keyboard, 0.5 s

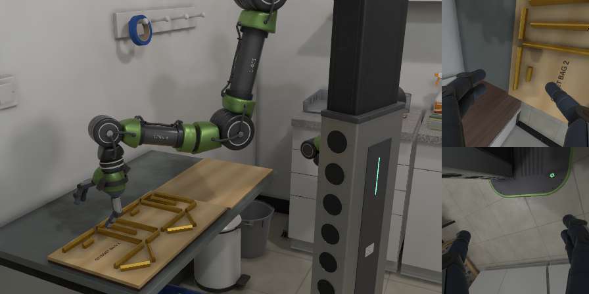R 431 770 1596, 19 96 -20, -65 28 70, 126, tips 0 -75 146, 12 74 147, -12 74 147. L -337 563 1150, -48 85 23, 76 53 -37, 85, tips 0 52 146, 12 -50 147, -12 -50 148. Base. Camera 1484, 0 32 95, 100 1 0

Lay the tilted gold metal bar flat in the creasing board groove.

L> d16 r29 w5 i1 j3 z41 thumb 0 12 0 index 0 -14 -1 middle 0 -13 -1
